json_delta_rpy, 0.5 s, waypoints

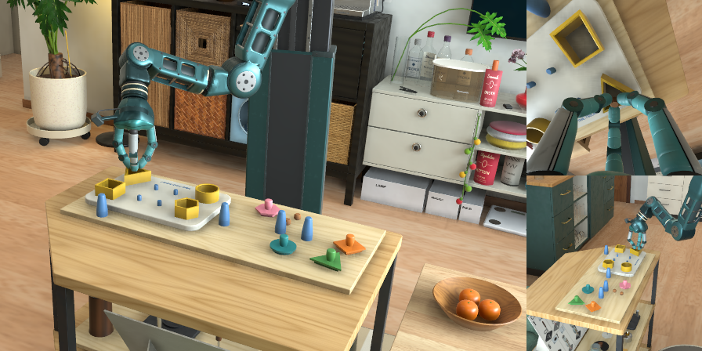R 339 -333 72, 0 0 -100, -96 -28 0, 10, tips 0 -13 152, 12 7 152, -12 7 152. Base. Camera 1721 159 647, -92 -12 -38, -16 98 7

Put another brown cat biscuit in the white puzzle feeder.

{"arm": {"position": {"x": 0.2, "y": 0.4, "z": -1.8}, "rotation": {"roll": -0.2, "pitch": 0.2, "yaw": -0.1}, "grip": 0.00, "thumb": {"thumb_x": 0.0, "thumb_y": -1.0, "thumb_z": 0.0}, "index": {"index_x": -1.0, "index_y": 0.0, "index_z": 0.0}, "middle": {"middle_x": 1.0, "middle_y": 0.0, "middle_z": 0.0}}, "base": {"forward": -0.1, "left": 0.0, "turn_left": 0.0}}
